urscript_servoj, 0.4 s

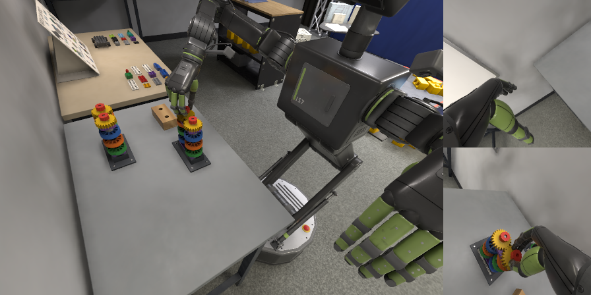R joints 128 59 -115 120 -90 57 -146, 452 -189 181, 1 -1 -100, 88 47 0, 20, tips 15 29 125, 23 63 125, 6 64 126, -10 41 66, -21 39 59. L joints 117 71 -74 112 89 -97 40, 417 325 309, 0 0 -100, -100 0 0, 96, tips 15 12 123, 21 -106 124, 4 -106 125, -13 -107 122, -28 -104 102. Torso joints 337. Base. Camera 669 310 565, -42 -57 -71, -84 53 7
servoj([2.2300, 1.0368, -2.0024, 2.0908, -1.5725, 0.9866, -2.5474]) # right
rq_move(202) # right
set_thumb([0.015, 0.029, 0.125]) # right
set_index([0.023, 0.063, 0.125]) # right
set_middle([0.006, 0.064, 0.126]) # right
set_ring([-0.010, 0.041, 0.066]) # right
set_little([-0.021, 0.039, 0.059]) # right
servoj([2.0414, 1.2390, -1.2952, 1.9481, 1.5616, -1.6945, 0.7014]) # left
rq_move(0) # left
set_thumb([0.015, 0.012, 0.123]) # left
set_index([0.021, -0.106, 0.124]) # left
set_middle([0.004, -0.106, 0.125]) # left
set_ring([-0.013, -0.107, 0.122]) # left
set_little([-0.028, -0.104, 0.102]) # left
set_torso([0.337])
set_base([0.000, 0.000, 0.0000])

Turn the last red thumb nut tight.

servoj([2.2622, 0.8242, -2.0137, 2.1534, -1.8052, 1.3664, -1.5710]) # right
rq_move(205) # right
set_thumb([0.015, 0.030, 0.124]) # right
set_index([0.023, 0.062, 0.125]) # right
set_little([-0.021, 0.039, 0.058]) # right
servoj([2.0433, 1.2371, -1.2943, 1.9454, 1.5625, -1.6968, 0.7007]) # left
set_torso([0.336])
